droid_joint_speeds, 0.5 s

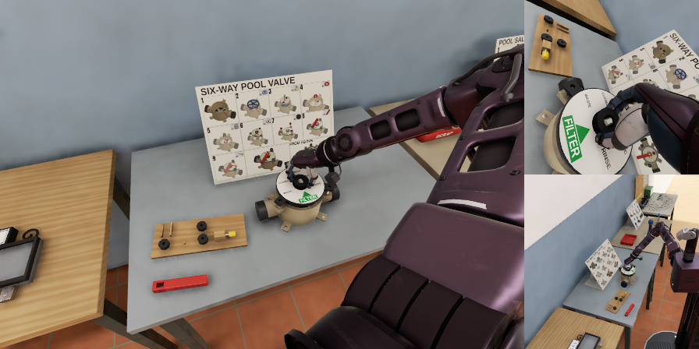R joints -30 107 -15 105 123 -6 -31, 401 -401 940, 0 0 -100, 94 33 0, 35, tips 13 14 104, 20 62 105, 6 61 105, -9 36 47, -18 36 43. Torso joints 742. Base. Camera 113 -52 1461, 53 -40 -75, -61 -79 0

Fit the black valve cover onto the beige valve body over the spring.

[-0.12, -0.03, 0.09, -0.03, -0.02, 0.02, 0.00, 0.75, 0.000, 0.000, 0.000, 0.000, 0.000, 0.000, 0.000, 0.000, 0.000, 0.000, 0.000, 0.000, 0.000, 0.000, 0.000, 0.000, 0.000, 0.000, 0.000]
